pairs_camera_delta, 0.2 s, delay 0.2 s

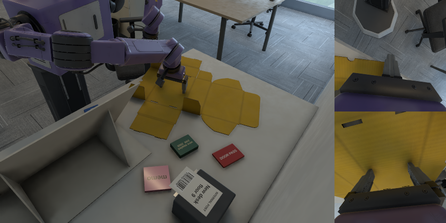R 24 -108 940, 5 49 87, -94 -27 21, 94. L -103 -255 1042, -22 59 77, 34 -70 63, 0. Base. Camera 596, 5 -71 -70

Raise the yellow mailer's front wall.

R: position x=+0 y=+7 z=+7 rotation rx=-0.1 ry=+0.0 rz=+0.1 grip=+1 | L: position x=+21 y=-2 z=-5 rotation rx=-2.9 ry=-1.1 rz=+0.8 | base forward=+0 left=+0 turn_left=+0.0
